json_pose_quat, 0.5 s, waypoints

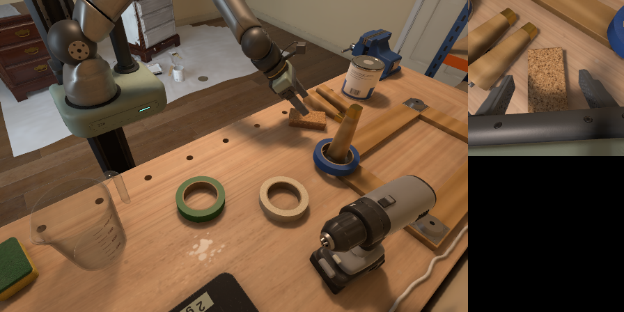R 483 484 75, 51 49 -71, 69 -72 0, 83. Camera 884 -93 519, -55 44 -71, 60 80 3
{"arm": {"position": [0.483, 0.484, 0.075], "rotation": [0.141, -0.858, -0.343, -0.355], "gripper": 0.083}}

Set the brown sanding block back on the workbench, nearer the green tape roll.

{"arm": {"position": [0.499, 0.503, 0.024], "rotation": [0.142, -0.859, -0.343, -0.354]}}
